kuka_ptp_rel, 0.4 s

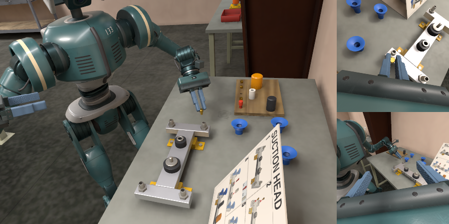R joints 2 51 37 120 -42 91 -52, 303 -274 1187, 11 98 -18, 98 -7 20, 110. L joints 9 46 -15 138 -139 76 18, 425 191 968, 63 -32 -70, -46 -89 -1, 12. Torso joints 417. Base. Camera 984 -350 1500, -67 48 -57, 64 75 -13

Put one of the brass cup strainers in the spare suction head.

R: PTP_REL {A1 -0.04, A2 -0.02, A3 0.11, A4 0.12, A5 0.03, A6 -0.01, A7 0.07}
L: PTP_REL {A1 6.22, A2 -4.58, A3 -5.31, A4 -4.73, A5 -2.72, A6 1.61, A7 -0.48}
L: GRIP(8.1)
